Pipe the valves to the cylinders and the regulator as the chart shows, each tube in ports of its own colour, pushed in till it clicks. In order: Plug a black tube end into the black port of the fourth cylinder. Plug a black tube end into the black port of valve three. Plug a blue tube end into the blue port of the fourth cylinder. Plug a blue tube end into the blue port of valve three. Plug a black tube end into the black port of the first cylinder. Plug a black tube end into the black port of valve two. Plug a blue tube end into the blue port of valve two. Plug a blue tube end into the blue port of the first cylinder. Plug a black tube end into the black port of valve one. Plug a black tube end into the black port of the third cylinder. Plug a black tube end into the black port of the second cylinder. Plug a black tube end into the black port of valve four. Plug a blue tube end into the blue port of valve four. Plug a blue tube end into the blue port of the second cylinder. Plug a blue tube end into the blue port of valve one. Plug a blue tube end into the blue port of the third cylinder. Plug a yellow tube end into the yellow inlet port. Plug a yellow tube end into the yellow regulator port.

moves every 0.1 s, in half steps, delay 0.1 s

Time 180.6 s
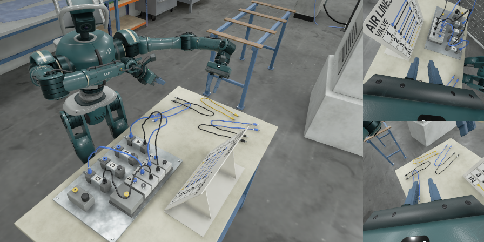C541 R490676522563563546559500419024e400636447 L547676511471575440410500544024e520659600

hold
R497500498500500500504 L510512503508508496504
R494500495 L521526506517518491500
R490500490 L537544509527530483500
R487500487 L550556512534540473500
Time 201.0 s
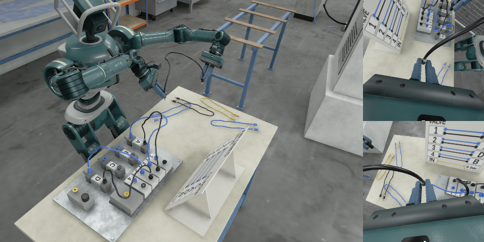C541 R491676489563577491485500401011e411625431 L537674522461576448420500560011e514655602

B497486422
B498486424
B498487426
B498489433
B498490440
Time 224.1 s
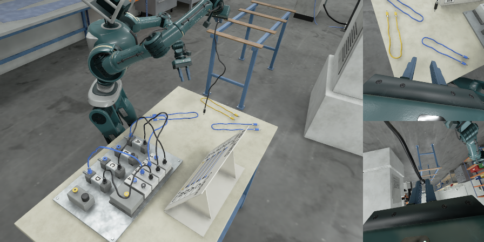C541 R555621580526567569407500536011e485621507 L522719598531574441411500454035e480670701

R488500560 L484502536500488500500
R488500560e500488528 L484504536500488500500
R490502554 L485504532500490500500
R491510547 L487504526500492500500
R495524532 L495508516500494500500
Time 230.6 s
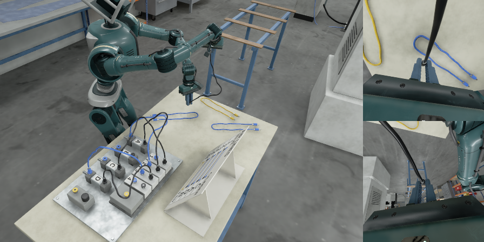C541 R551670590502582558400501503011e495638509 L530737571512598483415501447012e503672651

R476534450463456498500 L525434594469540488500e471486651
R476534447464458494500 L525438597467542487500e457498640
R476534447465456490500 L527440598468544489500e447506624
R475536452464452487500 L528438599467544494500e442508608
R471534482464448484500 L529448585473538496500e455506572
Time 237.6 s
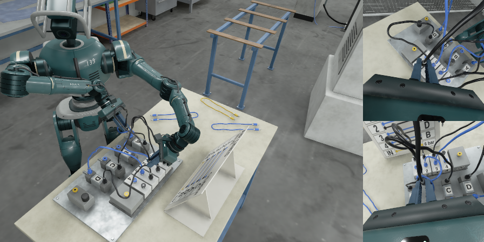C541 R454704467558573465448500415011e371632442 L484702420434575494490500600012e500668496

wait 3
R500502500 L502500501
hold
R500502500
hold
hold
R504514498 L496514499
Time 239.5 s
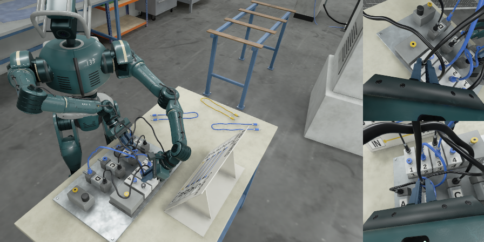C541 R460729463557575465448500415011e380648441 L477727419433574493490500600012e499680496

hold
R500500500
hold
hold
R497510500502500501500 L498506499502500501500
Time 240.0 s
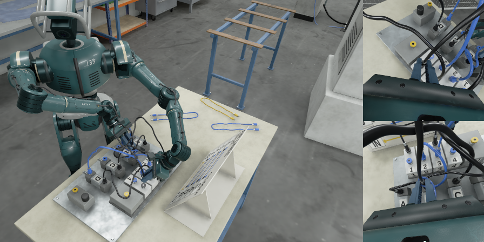C541 R460729463557575465448500415011e380648441 L477726419433574493490500600012e499680496

R496520499 L498512499
R495526496 L498520499
R497528498 L501524498
R498524499502500501500 L500524500
R498522503 L500516500
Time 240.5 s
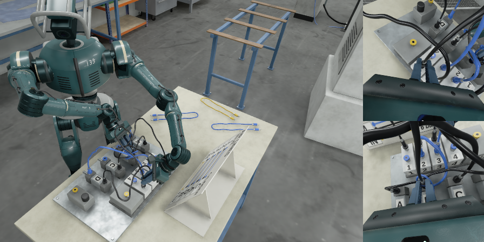C541 R460734462557574465448500415011e380652441 L477731419433574494490500600012e497682495

R496520505 L501508498
R499514504
hold
hold
hold
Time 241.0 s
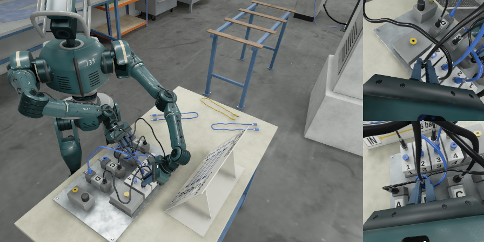C541 R459735462557574465448500415011e380653441 L477732419433574494490500600012e496682495

L500504500
R499512504
R499510504
R499506504
R499502504
R498500503
hold
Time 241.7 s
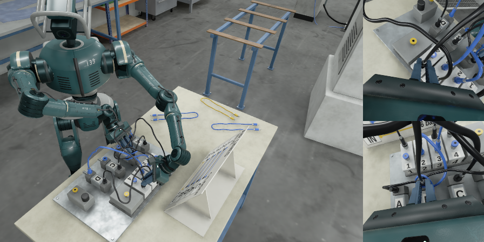C541 R459735463556575466448500415011e380653441 L477732419433574494490500600012e496682495

hold
R501500498
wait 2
R500504500
R500506500
hold
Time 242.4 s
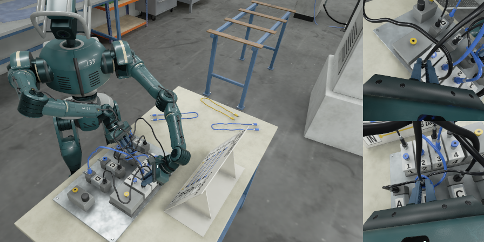C541 R459735463556575466448500415011e380653441 L477732419433574494490500600012e496682495

R501504498
R501504498
R500506500
hold
hold
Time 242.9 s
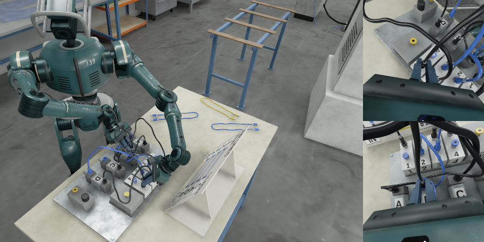C541 R459735463556575466448500415011e380653441 L477732419433574494490500600012e496682495

R501504498
R501506498
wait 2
R500506500
R503506500
R502506497
R500504497
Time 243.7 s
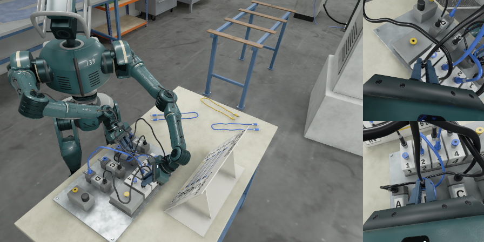C541 R459736463556575466448500415011e380654441 L477732419433574494490500600012e496682495

R500504497
R500506497
hold
R500506497
R500508500
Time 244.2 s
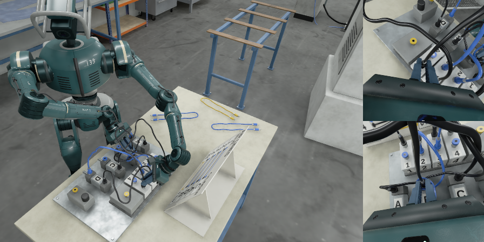C541 R459736463556575466448500414011e380654440 L477732419433574494490500600012e496682495

R500508500500500500500
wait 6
R501508498
hold
R500506497500500500500
R501506498
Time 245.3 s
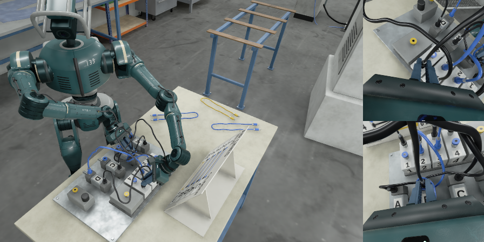C541 R459737463557575466448500414011e380655440 L477732419433574493490500600012e496682495

R500506500
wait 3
R498506499
hold
R497508500
R499508502
hold
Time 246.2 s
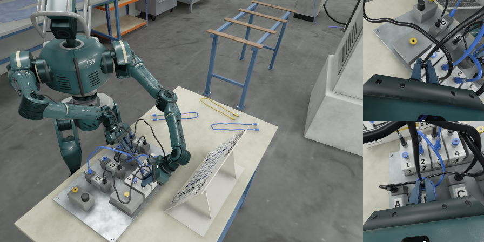C541 R459737463558574465448500414011e380655440 L477732419433574494490500600012e496682495

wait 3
R499506502
hold
R499508502
R500508503
R502508504
R503506502
R504506501
hold
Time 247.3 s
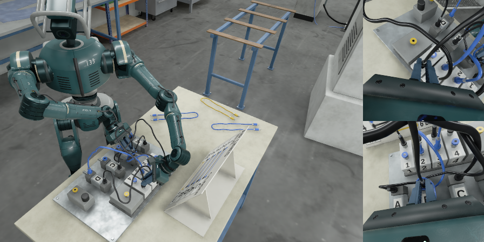C541 R459737463557575465448500415011e380655440 L477732419433574494490500600012e496682495

R506506499
R505506497
hold
R504506495
R501506496
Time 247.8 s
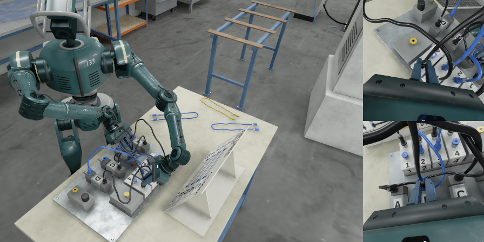C541 R459737463557575466448500414011e380655440 L477732419433574493490500600012e496682495

R499506494
hold
R497506495
R494506495
hold
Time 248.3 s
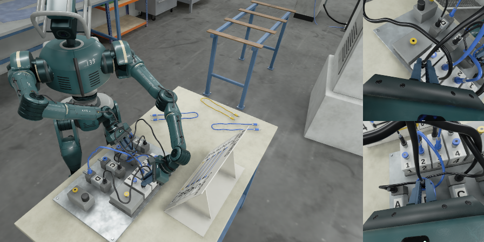C541 R459737463558574466449501414011e379655440 L477732419433574493490500600012e496682495

R493508497500502503500
R491508498
R492508501
R493508499
R496508499
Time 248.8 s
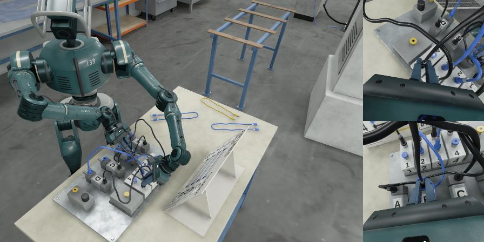C541 R459737463558574466448501414011e379656440 L477732419433574494490500600012e496682495

R498508499
R498508499500498503500
hold
R500508500
R500508503
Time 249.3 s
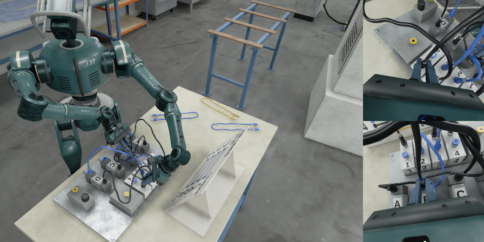C541 R459737463558574466449501414011e379656440 L477732419433574494490500600012e496682495

R499506504
R501506506
R504506508
R505508509
hold
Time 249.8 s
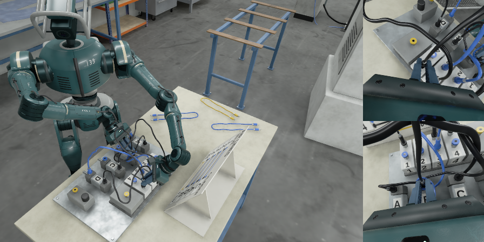C541 R459737463557574465448500414011e380656440 L477732419433574494490500600012e496682495

R507506511
R508506509
R511506509
hold
R511504506
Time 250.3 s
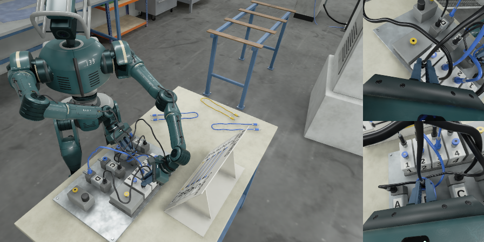C541 R459737463556575465448499415011e380656441 L477732419433574494490500600012e496682495

R509504505504498498500
R506504502504502498500
R502504501504504498500
R500506500501504498500
R497506500501504498500
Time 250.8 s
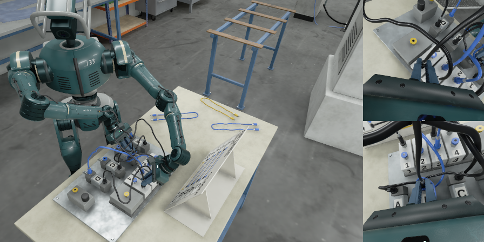C541 R459737463556575464446500416011e380656440 L477732419433574494490500600012e496682495

R496506499
R497506500502502501500
R500506500
R500508500
hold
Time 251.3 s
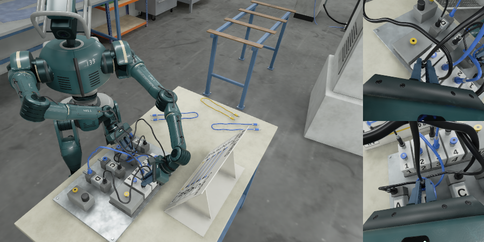C541 R459737463556574463444501417011e380657440 L477732419433574493490500600012e496682495

R500508500
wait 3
R500506497
hold
R499508494
hold
R496506492500500503500
R497506490
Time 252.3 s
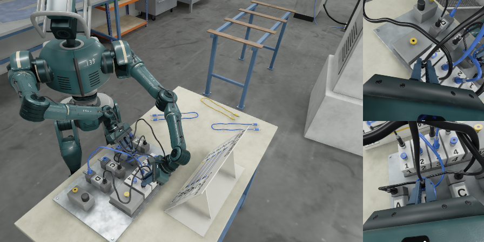C541 R459737463556574464445501417011e380657440 L477732419433574493490500600012e496682495

R496508489
R494508488
R490508487
hold
R488508486
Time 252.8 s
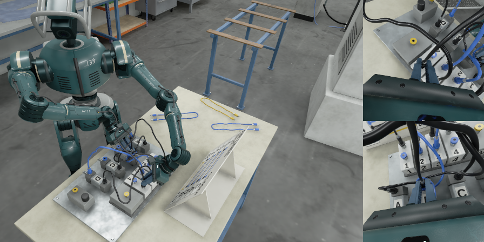C541 R459737462557574465446502416011e379657439 L477732419433574493490500600012e496682495

R498500499500500500500 L498500499500500500500
R501500498
hold
hold
hold
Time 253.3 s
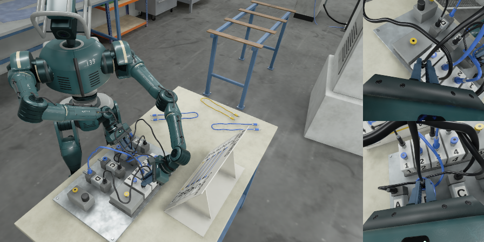C541 R459737462557575465446502416011e378657439 L477732419433574493490500600012e496682495

R500506497499500502500 L498508499
R501512498496500502500 L498514499
R501520498 L498522499
R501526498500500503500 L498526499
R500528497 L498528499
R500524497 L498526499
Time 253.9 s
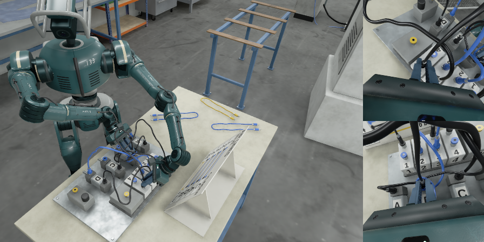C541 R459738463557574464446500416011e380659440 L477734419433574493490501600012e495683494

R500518497 L498516499
R498512499 L498510499
R498504499 L498504499
R498498499e503488502 L498496499
R498496499
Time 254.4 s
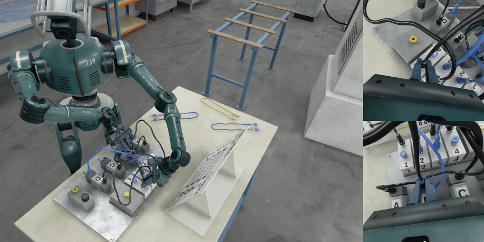C541 R459738463556574464446500416011e380658440 L477734419433574493490500600012e496683495

hold
hold
L498498499
L498500499
L498504499
R498496499500502500515 L498506499500500500515
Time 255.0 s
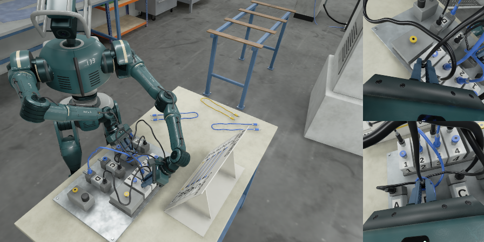C541 R459738463556575465446500416011e380658440 L477734419433574494490500600012e495683494

R498496499500502500513 L498506499500500500513
R498498499500500500500
hold
L503500500
R495496503 L507492501
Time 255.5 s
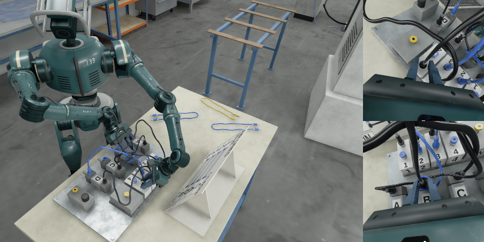C541 R459738462556575464446500416024e380657440 L477735419433574494490500600025e495683494

R489486507 L514482501
R482464513 L527460504500496497500
R476444517500502503500 L537440504501492496500
R480422512503504505500e483436502 L540420504502486491500
R488404506504504508500e481422508 L539406503503480487500
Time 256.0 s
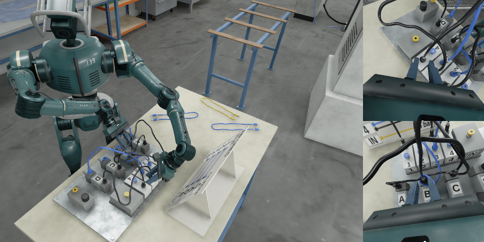C541 R455726465554576465445500417024e377648439 L484722419436576490485500599025e500677498

R498392503505504509500e477422510 L537398504504474483500e541442535
R503386500507504511500e474428510 L537394504505470481500
R504384498507506511500e474436513 L537394504508470481500
R504384498507506511500e478444515 L539392503508470481500
R504384498507506511500e482450516 L537392502509468482500
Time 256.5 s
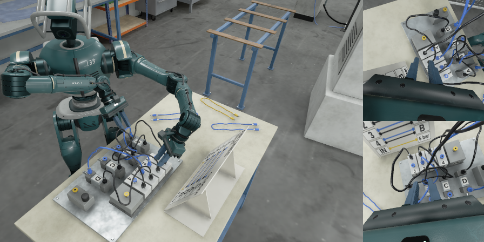C541 R455695465545583467441500419024e370630443 L495694420454587479459500591025e507661504

R504390498508506509500e486456517 L536398503509470482500
R503418500507504508500 L526422503508478486500
R500450500 L516454502506486492500
R501478498 L508480499
hold
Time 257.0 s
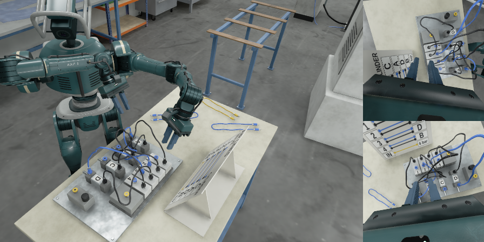C541 R455676465539587470439500421024e368623446 L501676421467592478443499582025e505650503

L498500499
hold
hold
R500500500502500501500
B500501502
B499503509
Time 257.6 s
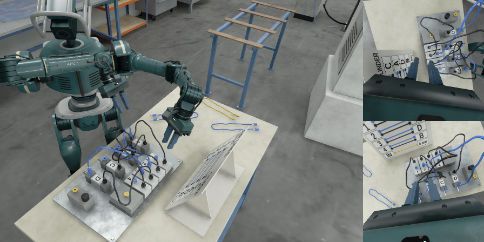C541 R455676465539587470439500421024e368623446 L501676421467592478443500582025e505650503

B499505519
B498508529
B498511538
B497514547
B496516555
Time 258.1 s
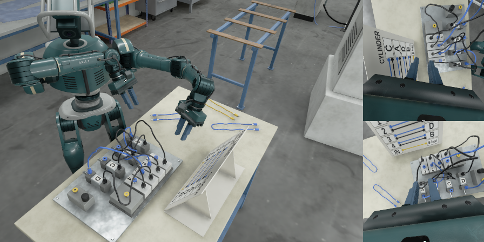C541 R467676476542587475448501414024e383623447 L518676438470592474434500575025e513650521

B495518562
B495519567
B495520573
B494521576
B494523580
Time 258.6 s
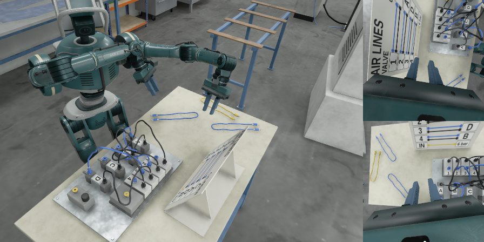C541 R489676506547587487472500404024e415623456 L547676482478592467417500556025e521650561

B493523581
B494523581
B494523581
B494522577
B494521574
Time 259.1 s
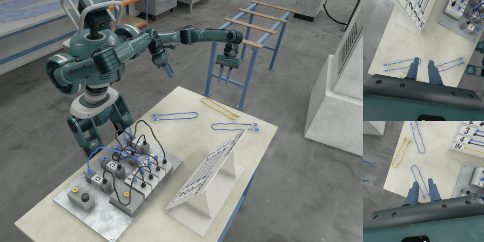C541 R503676547549587501502500400024e447623477 L566676542488592462404500528025e518650609

B495520570
B495518564
B496516557
B497514549
B497512541
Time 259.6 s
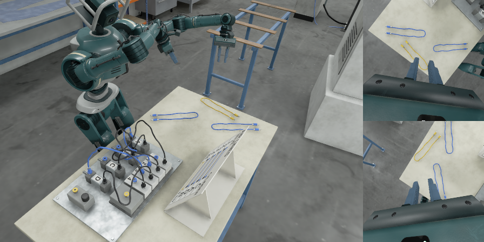C541 R505676580548587512525500403024e467623499 L568676589497592460400500506025e506650643

B498509532
B499506523
B499503512
hold
hold
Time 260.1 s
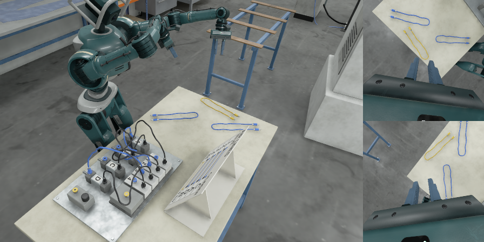C541 R504676590547587516532500405024e472623507 L566676604500592460400500498025e500650653

hold
hold
hold
hold
hold
R496516489497502510504 L487500510500498500504
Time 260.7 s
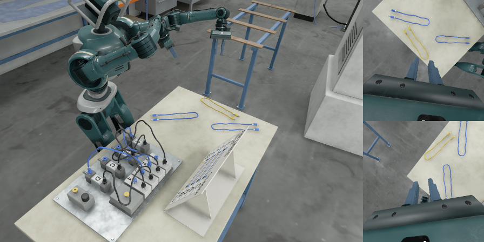C541 R504676590547587516532500405024e472623507 L566676604500592460400500498025e500650653

R492534475493504522500 L473500524500494500500
R490558458487504536500 L456498542500490500500
R485576445484506549500 L439498554500488500500
R481592434484508559500 L428496565502488501500
R479598430483508563500 L422496568502486501500
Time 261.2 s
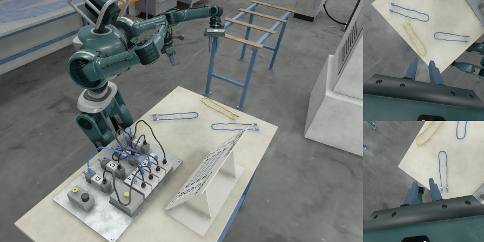C541 R501690580518598505528500404028e477635503 L555676614504592461400500491029e490653672

R478598428483508563500e521574486 L422496568502486501500e429506582
R480594433484508562500e516572490 L425496565502486501500
R481596428486508563500 L422494568499486502500
R480602425486508566500 L421496570499486502500
R480604425486508566500 L421496570500484503500
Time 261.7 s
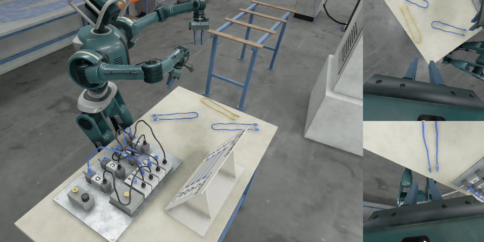C541 R495717561460591493520501402028e482657500 L534675632510592462403501477029e470656692

R478602431488508560500 L425496565500486503500
R478590447491506544500 L444496550500490500500
R480580464495504529500e495564516 L464496533500494500500
R487560482496502515500e494540513 L482498516
R491542493499500504500e497522507
